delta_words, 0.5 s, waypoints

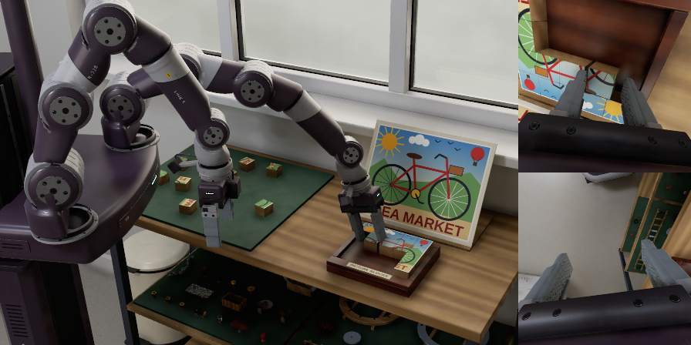R -127 834 1313, 0 100 0, 21 0 98, 94. L 212 1031 1555, 23 96 -16, -80 28 53, 48. Base. Camera 1085, -3 48 88, 100 6 0

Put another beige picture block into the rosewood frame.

R right 1 L right 7 up 1 near 5 tipaway 0 B500500500
